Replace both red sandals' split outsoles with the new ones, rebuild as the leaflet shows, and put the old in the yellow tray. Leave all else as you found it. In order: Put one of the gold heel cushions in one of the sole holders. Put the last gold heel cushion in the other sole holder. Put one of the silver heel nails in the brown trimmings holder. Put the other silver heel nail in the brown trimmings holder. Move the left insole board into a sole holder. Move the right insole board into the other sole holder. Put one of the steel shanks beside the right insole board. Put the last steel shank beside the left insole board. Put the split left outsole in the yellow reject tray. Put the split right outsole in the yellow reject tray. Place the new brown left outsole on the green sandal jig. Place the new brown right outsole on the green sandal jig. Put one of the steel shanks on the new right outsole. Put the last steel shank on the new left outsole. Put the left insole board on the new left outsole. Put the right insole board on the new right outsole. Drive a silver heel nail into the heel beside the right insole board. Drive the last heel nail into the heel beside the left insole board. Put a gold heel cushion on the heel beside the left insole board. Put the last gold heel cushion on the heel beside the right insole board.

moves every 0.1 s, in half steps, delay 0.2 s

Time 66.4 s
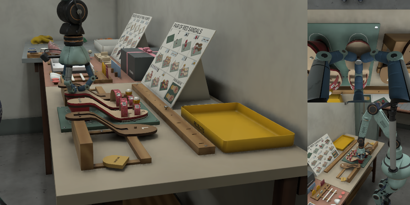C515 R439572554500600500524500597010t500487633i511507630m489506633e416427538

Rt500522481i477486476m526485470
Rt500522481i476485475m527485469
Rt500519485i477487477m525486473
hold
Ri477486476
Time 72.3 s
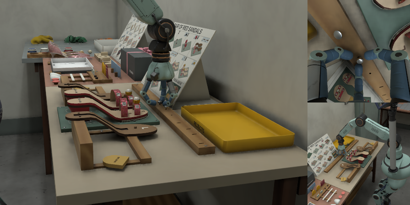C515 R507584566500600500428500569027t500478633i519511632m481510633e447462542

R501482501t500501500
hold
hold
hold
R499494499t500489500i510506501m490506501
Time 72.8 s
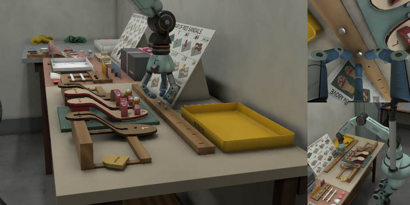C515 R507579566500600500428500569027t500479633i519511633m481510633e446460542

R499486499t500485507i520511513m481512513
R496476499t500468513i528516513m475515512
R490468499497502503500t500473512i523513510m478513510
R479464499496506507500
R465466500496508510500
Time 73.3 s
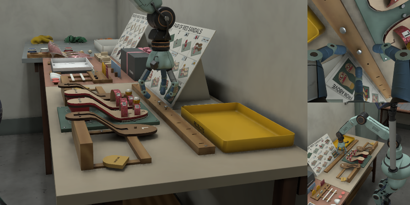C515 R506574565499600499428500570083t500451645i543525646m458524645e444457542

R453476497496510513500
R448486497495512514500
R448490497493512516500
R446490496491510516500
R443492496491510516500
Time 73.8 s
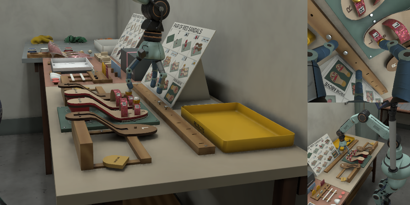C515 R494568565488599495436496577096t500444646i549528646m452528646e440450542

R445494497492512514500
R446492496492512514500
R446492496491510516500
R445492497491510516500
R448492497491512516500
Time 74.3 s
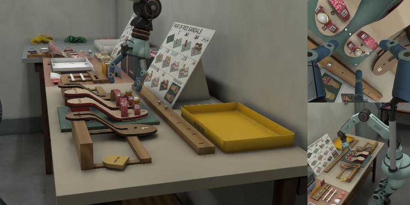C515 R480566563475596489444495583096t500444646i549528646m452528646e437448543

R445492497491512516500
R445494497489510514500
R446494496489510514500
R449492496490510513500
R453494497492508512500
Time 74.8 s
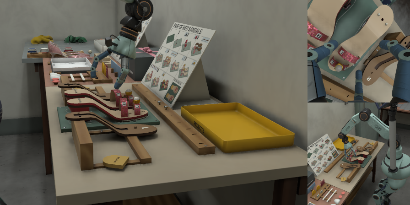C515 R464564562462591483453496588096t500444646i549528646m452528646e435445544

R463496498493506510500
R474496498495506509500
R484498499496504504500
R493498499
R497500500
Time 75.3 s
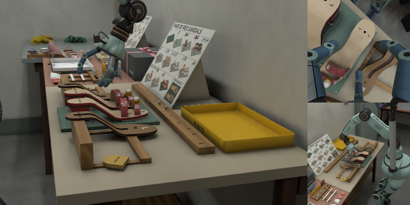C515 R454562561453586480460499592096t500444646i549528646m452528646e433444545

hold
R500500500
R500502500
R500512500
R500528500
R500546500501502501500
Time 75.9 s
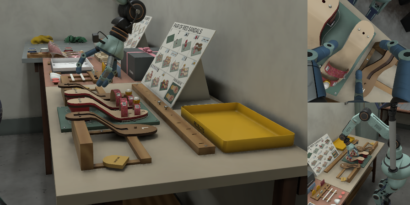C515 R453563561452586480460499592096t500444646i549528646m452528646e433445546

R499558501
R499550501
R500534500
R500518500
hold
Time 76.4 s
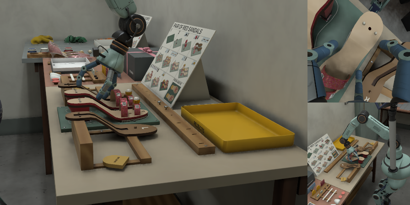C515 R453575561451585481461498592096t500444646i549528646m452528646e439452548

hold
hold
Rt500510500i494497500m506497500
hold
Rt500510500
Rt500508500i497498500
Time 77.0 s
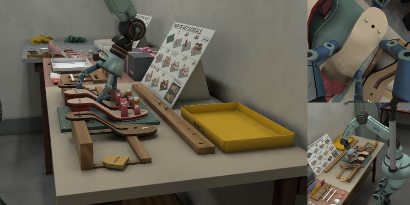C515 R453576561452585481461498592090t500448646i547527646m454527646e439453548

Rt500508500
Rt500509499i497497501m501499500
Rt500510499m501497501
Rt500511498i498496501m502495501
Ri498494501m501494501
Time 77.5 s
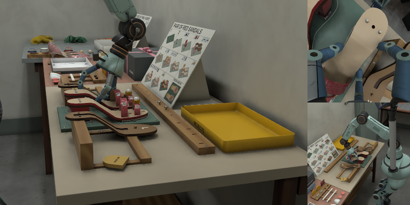C515 R453576561452585481461498592081t500456647i543526647m457526646e439453548

Ri498493500m502493500
Ri497492500m502493500
hold
R500500500
R500498497
R500492497
R500474500
R497458509
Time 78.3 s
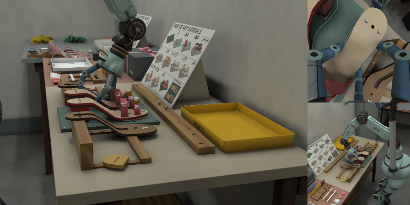C515 R453576561452585481461498592079t500456647i542525647m457525647e438452548

R487462540
R478476573
R473488593
R470496596
R469500600
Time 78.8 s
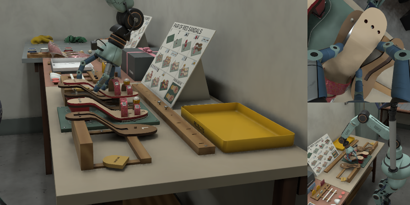C515 R450568572452586481460498592079t500456647i542525647m457525647e433449553

R469500600
R469500597
R470500596
R470500598
R470502596
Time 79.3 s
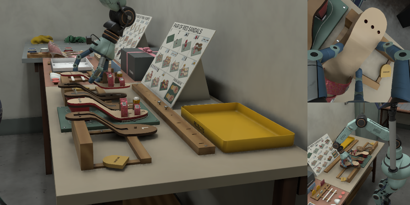C515 R442568596452585480460499592079t500456647i542525647m457525647e429453564

R472508594
R476516584
R483526553
R492532523
R497522506
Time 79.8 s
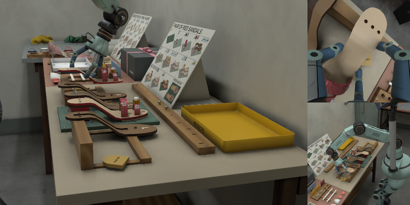C515 R434569622452585480460499592079t500456647i542525647m457525647e424464578

hold
hold
hold
R500506500501502501500
R500514500503504500500
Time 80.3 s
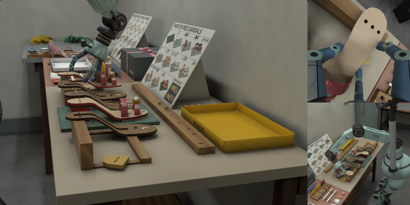C515 R433574625452585481460498592079t500456647i542525647m457525647e424468580

R500516500
R500514500501502499500
hold
R500502500
hold
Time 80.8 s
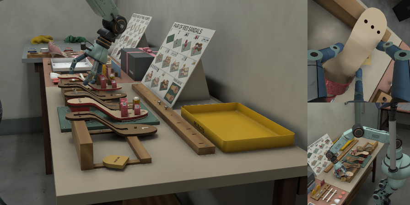C515 R433577625451586483462497593079t500456647i542525647m457525647e425469580

hold
Rt500490500i507504500m493504500
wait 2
Rt500491499i506503499m495503499
Ri503501499m498501499
Rt500496500i501501499
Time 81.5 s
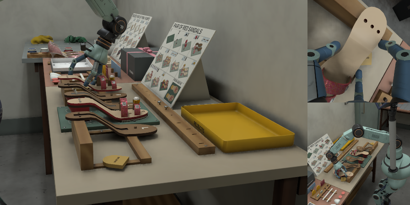C515 R433577625451586483463497593095t500447647i548528648m451529647e425469580

hold
hold
hold
R500482500
R500462500
R501442496
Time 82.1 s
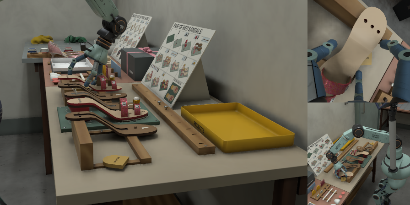C515 R433576625452586483463497593101t500442647i550529646m449529647e424468579

R504432487
R513438457499500501500
R522454424
R528476406497502500500
R531492400
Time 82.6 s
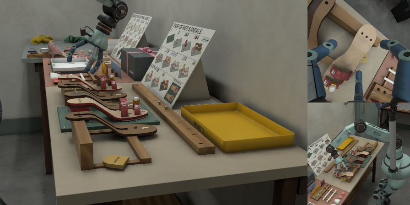C515 R436561616451586483463497593101t500442647i550529646m449529647e424455571

R531500400497500500500
R530500399
R531500397497500500500
R532500396496500499500
R531500397496500499500
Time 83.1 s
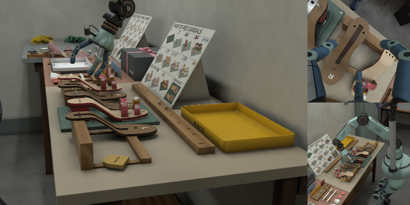C515 R444560588451585483464498593101t500442647i550529646m449529647e428446557

R531500397
R532500396497500500500
R531500397496500499500
R530500399
R530500399
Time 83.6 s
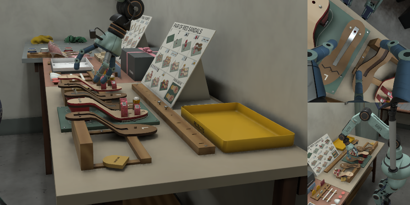C515 R452560562451585482465500594101t500442647i550529646m449529647e431443546

R528500400497500500500
R530502404496502499500
R521510431
R512516461
R505512483
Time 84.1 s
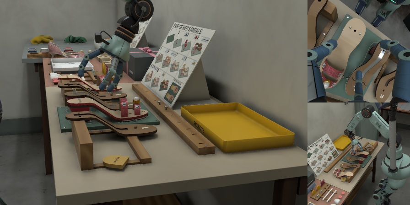C515 R460560536452585481466502594101t500442647i550529646m449529647e435441533

hold
hold
hold
R501512501
R503528500
